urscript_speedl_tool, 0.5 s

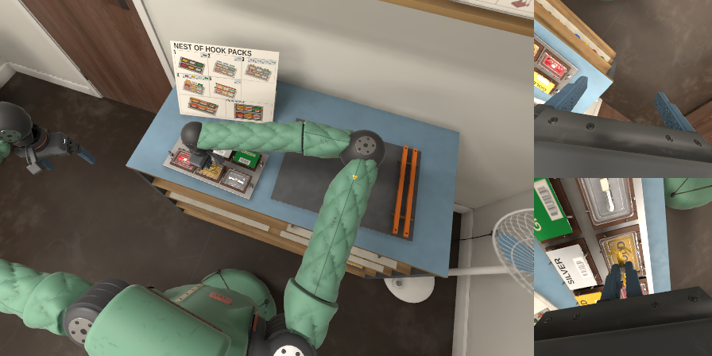R -212 923 431, 0 100 0, -38 0 -92, 10. L -571 709 332, 0 100 0, -98 0 -17, 110. Base. Camera 1000, 2 93 37, 100 -2 0

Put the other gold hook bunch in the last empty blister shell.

speedl(in_tool([-0.003, 0.003, 0.013, 0.00, 0.00, 0.00]), a=5) # right
rq_move(236) # right
speedl(in_tool([0.000, 0.000, 0.000, 0.00, 0.00, 0.00]), a=5) # left
rq_move(0) # left
set_base([0.000, 0.000, 0.002])
